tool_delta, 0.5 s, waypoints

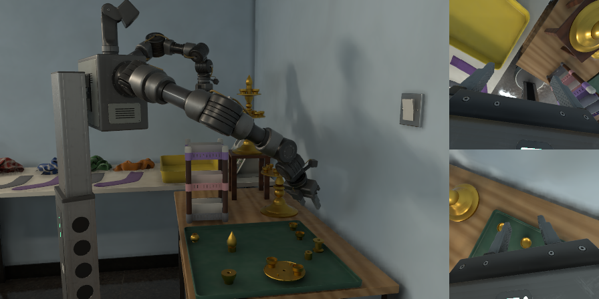R 303 412 1321, 44 77 46, 72 0 -69, 52. L -106 106 2026, 0 100 0, 51 0 -86, 110. Base. Camera 545, 0 16 99, 100 0 0

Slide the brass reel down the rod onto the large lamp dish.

R415579491479500524500 L500500500 B500500500
